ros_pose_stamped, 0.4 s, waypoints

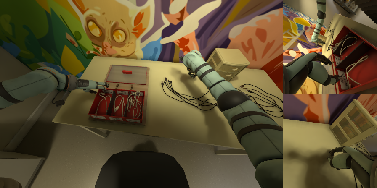R 668 -325 14, -2 12 -99, 23 -96 -13, 0, tips 27 65 79, 23 92 102, 5 34 54. L 468 235 128, 33 -5 -94, -24 96 -13, 47, tips 17 -20 105, 18 -73 106, 3 -86 105. Base. Head 2 44. Camera 187 4 532, 55 2 -84, 3 -100 -1
right_pose: {position: {x: 0.6683, y: -0.3246, z: 0.0136}, orientation: {x: -0.991, y: -0.118, z: 0.004, w: 0.063}}
right_gripper: {position: 0.0000}
right_thumb: {thumb_x: 0.0273, thumb_y: 0.0654, thumb_z: 0.0794}
right_index: {index_x: 0.0234, index_y: 0.0921, index_z: 0.1020}
right_middle: {middle_x: 0.0045, middle_y: 0.0339, middle_z: 0.0538}
left_pose: {position: {x: 0.4680, y: 0.2353, z: 0.1281}, orientation: {x: -0.129, y: 0.977, z: -0.046, w: 0.164}}
left_gripper: {position: 0.0469}
left_thumb: {thumb_x: 0.0173, thumb_y: -0.0200, thumb_z: 0.1045}
left_index: {index_x: 0.0182, index_y: -0.0728, index_z: 0.1057}
left_middle: {middle_x: 0.0031, middle_y: -0.0862, middle_z: 0.1052}
base: {forward: 0.0000, left: 0.0000, turn_left: 0.000}
head: {pan: 0.028, tilt: 0.768}

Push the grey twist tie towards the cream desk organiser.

right_pose: {position: {x: 0.6736, y: -0.3410, z: 0.0122}, orientation: {x: -0.967, y: -0.245, z: 0.017, w: 0.065}}
right_thumb: {thumb_x: 0.0277, thumb_y: 0.0660, thumb_z: 0.0789}
right_index: {index_x: 0.0254, index_y: 0.0921, index_z: 0.1011}
right_middle: {middle_x: 0.0045, middle_y: 0.0339, middle_z: 0.0537}
left_pose: {position: {x: 0.4684, y: 0.2351, z: 0.1280}, orientation: {x: -0.129, y: 0.977, z: -0.045, w: 0.164}}
left_gripper: {position: 0.0465}
left_thumb: {thumb_x: 0.0171, thumb_y: -0.0204, thumb_z: 0.1042}
left_index: {index_x: 0.0182, index_y: -0.0724, index_z: 0.1055}
left_middle: {middle_x: 0.0032, middle_y: -0.0859, middle_z: 0.1055}
base: {forward: 0.0001, left: 0.0001, turn_left: 0.000}
head: {pan: 0.026, tilt: 0.766}
